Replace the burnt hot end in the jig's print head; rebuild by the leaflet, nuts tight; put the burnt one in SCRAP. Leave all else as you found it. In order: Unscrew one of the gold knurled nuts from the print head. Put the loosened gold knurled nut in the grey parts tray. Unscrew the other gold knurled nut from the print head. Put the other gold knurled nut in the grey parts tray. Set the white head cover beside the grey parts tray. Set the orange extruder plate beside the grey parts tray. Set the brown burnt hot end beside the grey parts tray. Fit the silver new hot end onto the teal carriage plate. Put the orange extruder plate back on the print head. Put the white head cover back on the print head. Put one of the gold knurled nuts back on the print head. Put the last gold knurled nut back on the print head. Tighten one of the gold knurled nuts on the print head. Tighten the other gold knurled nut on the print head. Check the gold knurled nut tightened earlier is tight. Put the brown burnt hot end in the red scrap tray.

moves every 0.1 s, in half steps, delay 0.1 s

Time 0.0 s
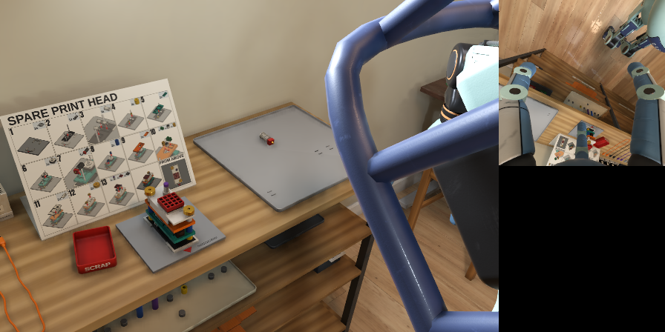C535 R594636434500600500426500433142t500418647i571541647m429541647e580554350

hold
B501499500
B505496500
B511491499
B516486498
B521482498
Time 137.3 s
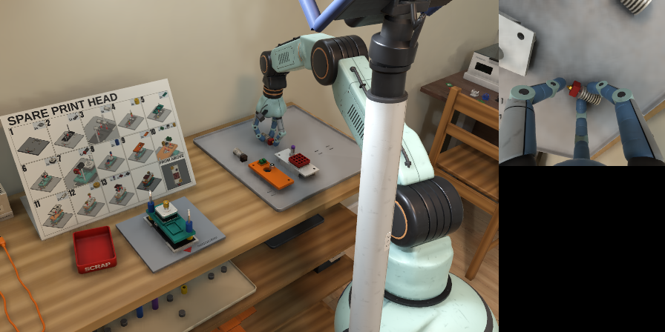C535 R524699578500600500441500580033t500464646i516508647m483509648e554601505

R500494500m508499497
R500488500
R500484500
R500486500i499499500m502499499
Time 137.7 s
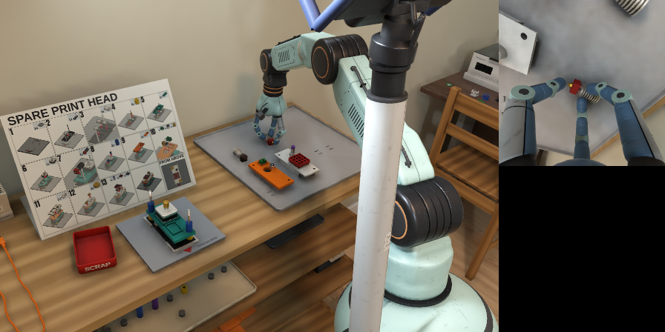C535 R524697578500600500441500580029t500464646i513509647m486509647e555600504

R500490500i501498500m500498499
R500494500i503499500m498499500
Ri501500500
Rm499501501
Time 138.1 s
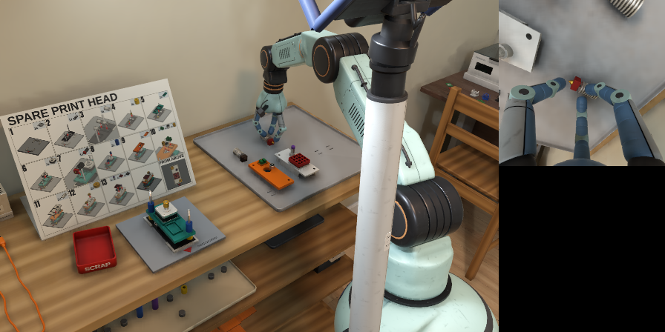C535 R524695578500600500441500580028t500464646i513507646m487507646e555599504

hold
hold
Rt500501500i517510500m483510500
hold
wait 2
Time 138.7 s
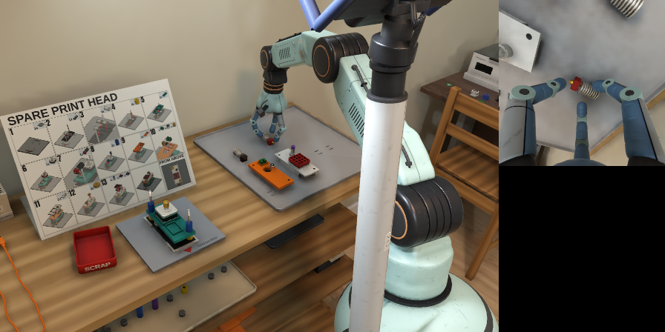C535 R524695578500600500441500580044t500465646i523513646m476514647e555599504

Rm498501500
hold
hold
R500506500
R500514500
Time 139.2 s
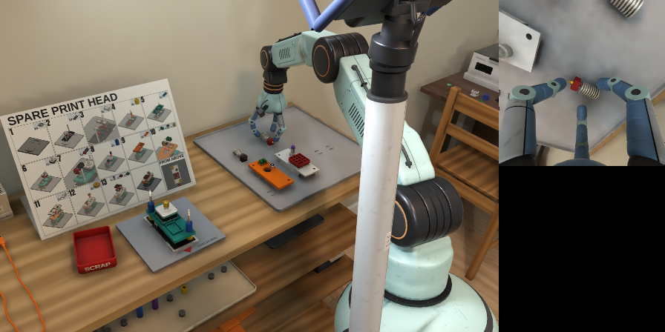C535 R524695578500600500441500580054t500465646i530517646m470517647e555599504

R500520500
R500518500
R500510500
hold
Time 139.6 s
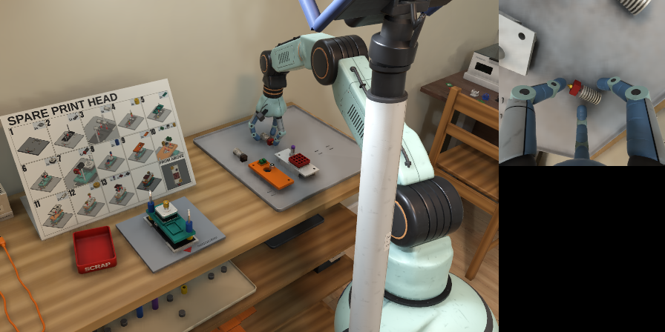C535 R524699578500600500441500580054t500465646i530517646m470517647e555601505

hold
Rt500499500i497498501m503498500
R500500500m503498501
hold
Ri497499501m503498501
Ri497499501
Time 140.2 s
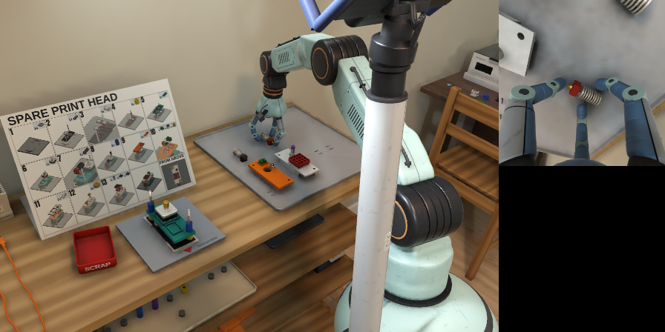C535 R524699578500600500441500580050t500464646i527516647m473516648e554601505

Ri497498501m503499501
Ri497498501m503499501
Ri497498500m503498500
Ri496498500m504497500
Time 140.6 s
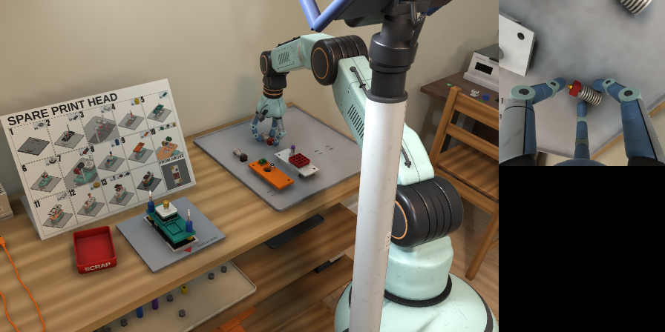C535 R524699578500600500441500580045t500464646i524514649m476514649e554601505

Ri496497499m504497499
Ri496497499m504498499
Ri496497499m505498499
Ri496498499m504498499
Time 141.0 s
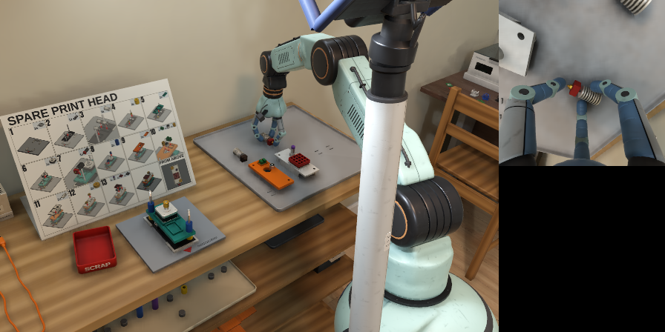C535 R524699578500600500441500580039t500464646i520511648m480511648e554601505

Ri496498499m504498499
Ri496498499m504497499
Ri496498500
Ri496499500m503498500
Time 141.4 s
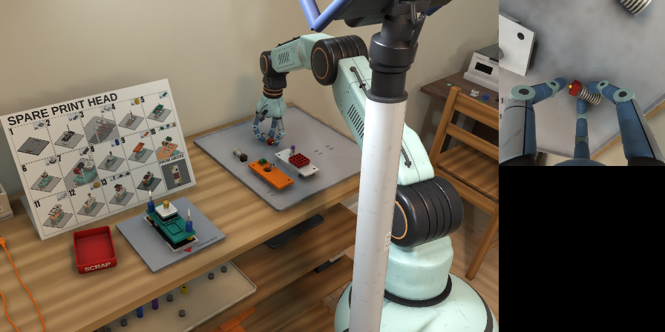C535 R524699578500600500441500580034t500464646i517509647m483509647e554601505

Ri495500499m504499500
Ri493500499m505500500
R500498500i492499497m506500498
R500494500i492500497m508500497
R500490500
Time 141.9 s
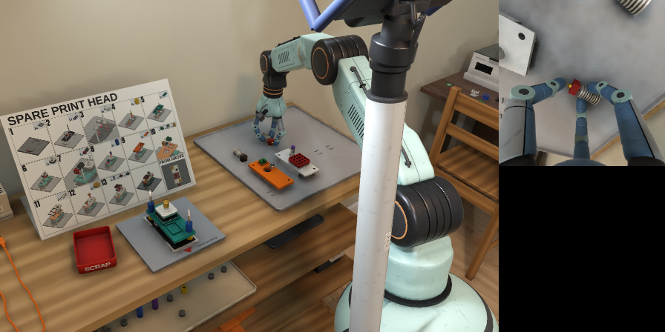C535 R524699578500600500441500580033t500464646i516509648m483509648e555601505

R500484500
R500486500
R500488500i501498500m500498499
Rm497498501
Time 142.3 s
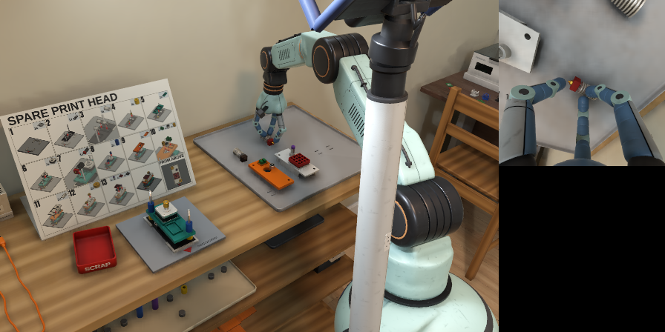C535 R524696578500600500441500580026t500464646i509509645m490509646e555600504

Rm497499501
R500500500
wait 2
Rt500501500i517510500m483510500
hold
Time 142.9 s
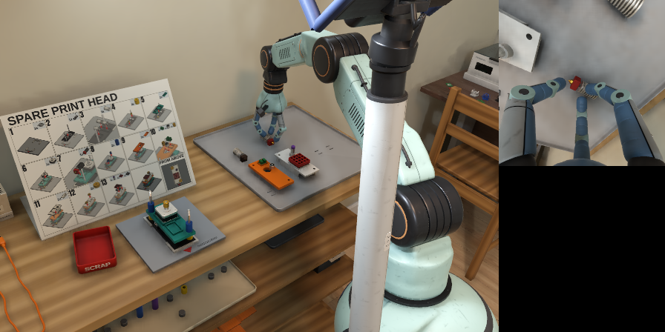C535 R524695578500600500441500580028t500464646i513508647m487507647e555599504

hold
hold
hold
hold
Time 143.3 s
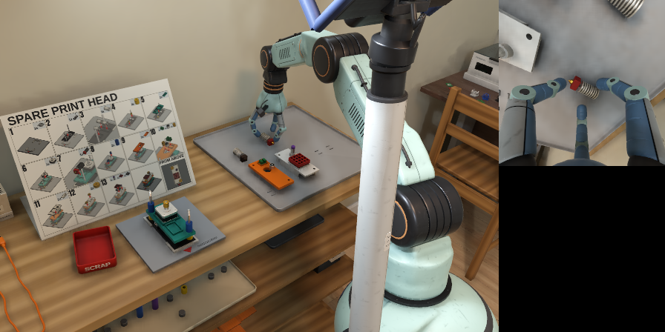C535 R524695578500600500441500580053t500465646i530517647m470517647e555599504

hold
R501500499500502500500
R506502497500506500500
R506512497
R501522499500502500500
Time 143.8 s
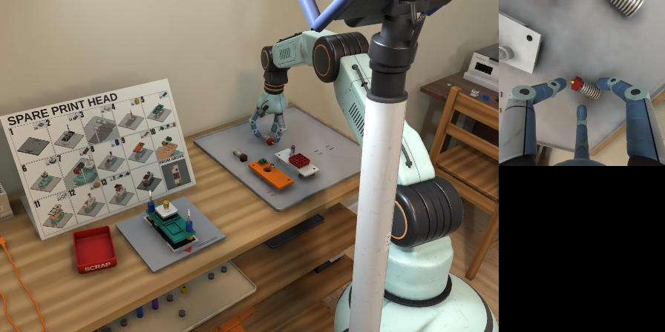C535 R525696578500600500443500582053t500465646i530517647m470517647e555599504

R500524500
R500520500
hold
R500502500
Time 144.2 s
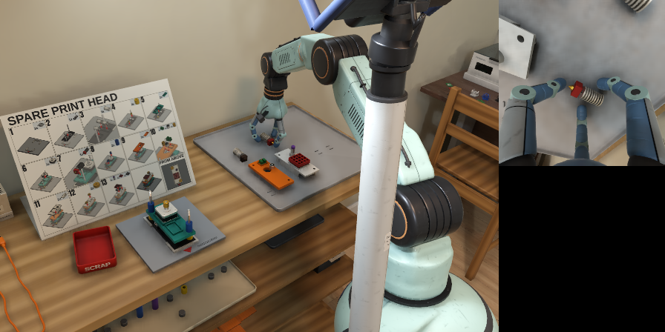C535 R525700578500600500443500582053t500465646i530517647m470517647e555601505

R500500500
hold
Ri497498501m503498501
Rt500499500
hold
Ri497499501m503499501
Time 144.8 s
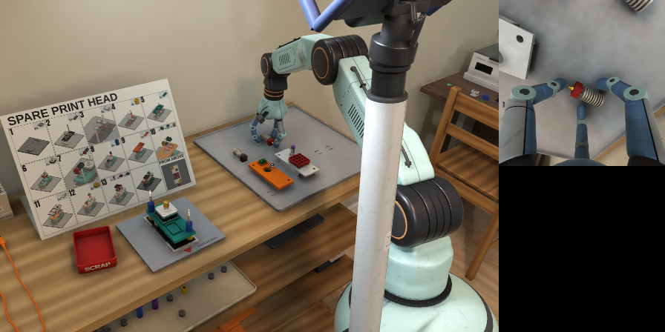C535 R525700578500600500443500582051t500465646i528516647m472516647e555601505

Ri497499501m503499501
Ri497499501m503499501
Ri497498500m503498500
Ri496498500m504497500
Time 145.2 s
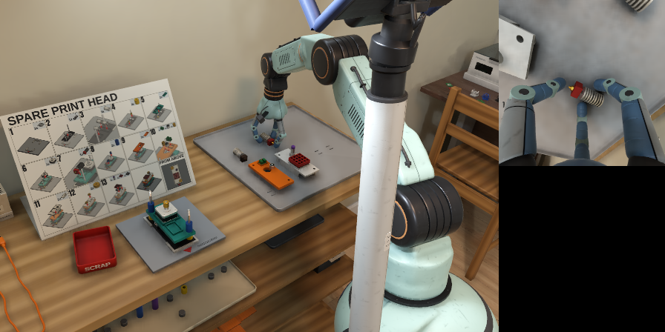C535 R525700578500600500443500582047t500464646i525515648m475515649e555601505

Ri496497500m504497500
Ri496498500m504497500
Ri496497499m505497499
Ri495497499m505497499
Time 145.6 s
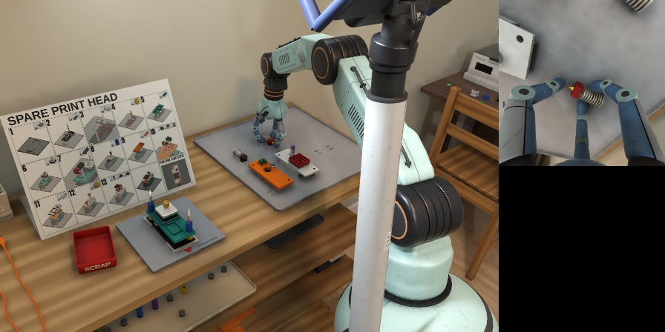C535 R525700578500600500443500582040t500464646i521512648m480512648e555601505

Ri495497499m505497499
Ri495497499m505497499
Ri495498498m506498498
Rm507498497
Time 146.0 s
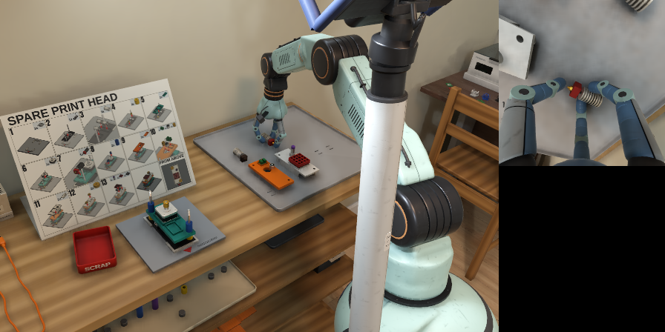C535 R525700578500600500443500582034t500464646i518509648m483509648e555601505

Rm508499497
R500496500i495499499m508500497
R500490500m509501497
R500486500
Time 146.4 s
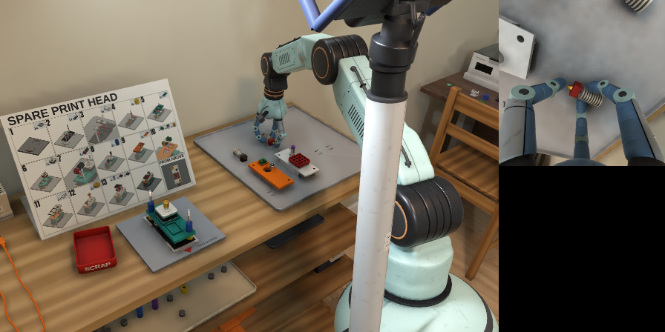C535 R525700578500600500443500582034t500464646i519509648m485509647e555601505

R500486500
R500486500
R500488500
hold
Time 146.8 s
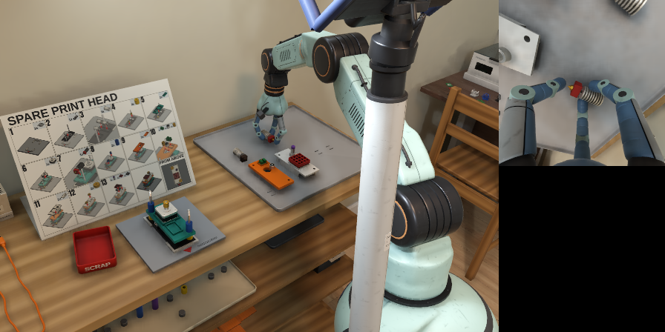C535 R525697578500600500443500582034t500464646i520510649m486510647e555599504

hold
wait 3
R500488500
R500474500
R500450500
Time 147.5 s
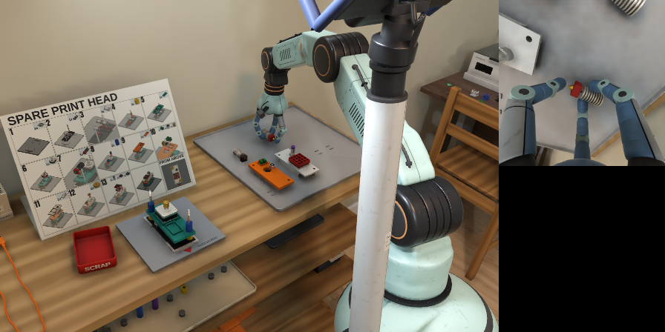C535 R525695578500600500443500582034t500464646i520510649m486510647e555599504

R500430497
R496414490
R489406477
R475420452
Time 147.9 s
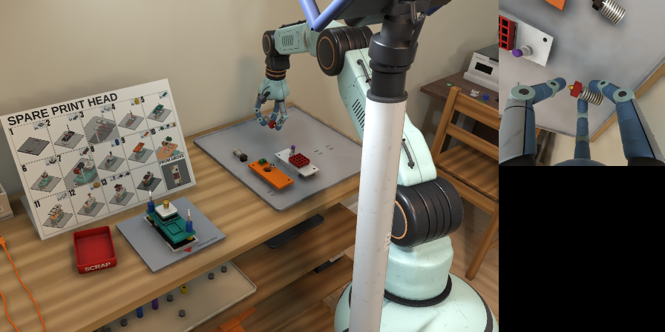C535 R525681577500600500443500582034t500464646i520509649m486510647e556592500

R465446428499500501500
R457472414497500503500
R452490406
R451498405496498501500
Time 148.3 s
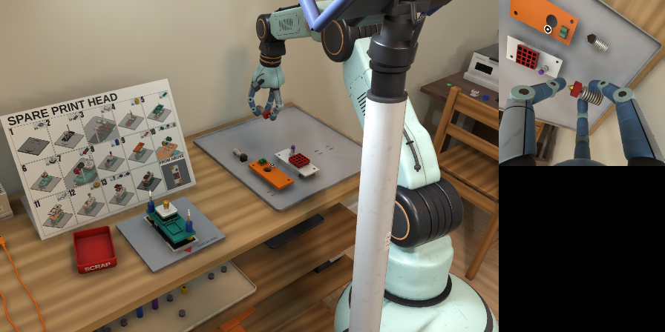C535 R519669565499600500443499582034t500464646i520509649m486510647e556579489

R452498406
R452500406497500503500
R452500406
R452500404497500503500
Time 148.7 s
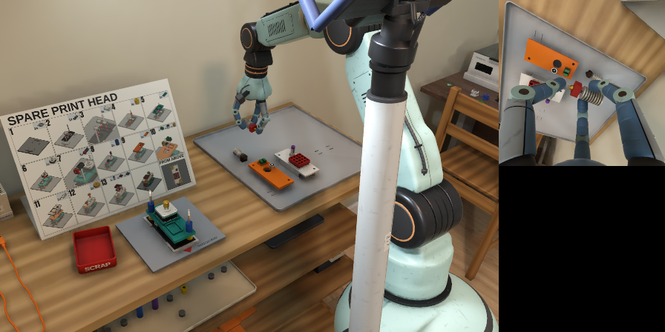C535 R507668542497600499443500582034t500464646i520509649m486510647e554571477

R454498405
R454498408497498503500
R452500406
R451500405497500503500
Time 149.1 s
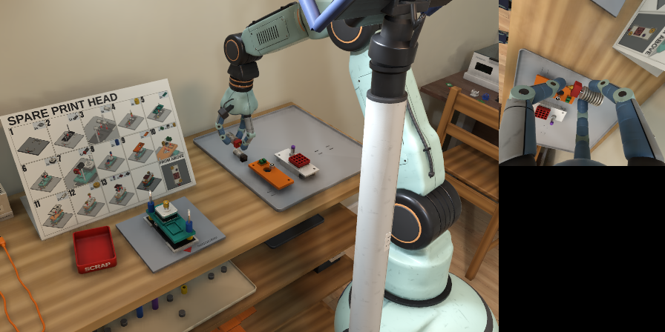C535 R497668521496600498442500582034t500464646i520509649m486510647e554565466

R452500406497500503500
R452500406497498503500
R452498406497498503500
R452500404497500503500
